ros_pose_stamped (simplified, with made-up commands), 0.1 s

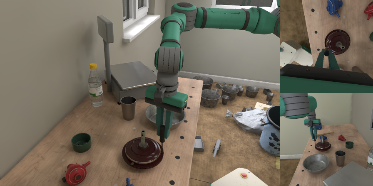R 22 638 131, 0 0 -100, 87 49 0, 17. Camera -455 1011 637, 75 -43 -50, -50 -87 1
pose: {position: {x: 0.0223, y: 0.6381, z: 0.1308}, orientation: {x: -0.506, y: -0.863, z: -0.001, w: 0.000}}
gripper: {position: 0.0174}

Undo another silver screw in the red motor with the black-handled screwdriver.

pose: {position: {x: 0.0239, y: 0.6373, z: 0.1306}, orientation: {x: -0.505, y: -0.863, z: 0.000, w: -0.001}}
gripper: {position: 0.0082}
